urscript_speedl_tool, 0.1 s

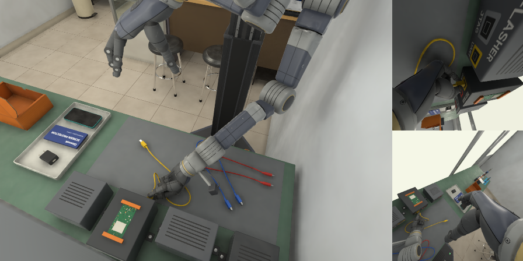R -94 265 366, 4 100 -4, -100 4 -3, 96, tips 15 -12 123, 21 106 124, 4 106 125, -13 107 122, -28 104 102. L -118 662 255, -91 8 -41, -5 -100 -8, 0, tips 13 -39 123, 16 -60 126, 6 -45 63, -10 -43 56, -22 -42 51. Base. Camera 706, 2 78 62, 100 -3 0

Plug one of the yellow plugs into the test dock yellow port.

speedl(in_tool([0.000, 0.000, 0.000, 0.00, 0.00, 0.00]), a=5) # right
rq_move(0) # right
set_thumb([0.000, 0.000, 0.000]) # right
set_index([0.000, 0.000, 0.000]) # right
set_middle([0.000, 0.000, 0.000]) # right
set_ring([0.000, 0.000, 0.000]) # right
set_little([0.000, 0.000, 0.000]) # right
speedl(in_tool([0.000, 0.000, 0.000, 0.00, 0.00, 0.00]), a=5) # left
rq_move(255) # left
set_thumb([0.000, 0.000, 0.000]) # left
set_index([0.000, 0.000, 0.000]) # left
set_middle([0.000, 0.000, 0.000]) # left
set_ring([0.000, 0.000, 0.000]) # left
set_little([0.000, 0.000, 0.000]) # left
set_base([0.000, 0.000, 0.00])
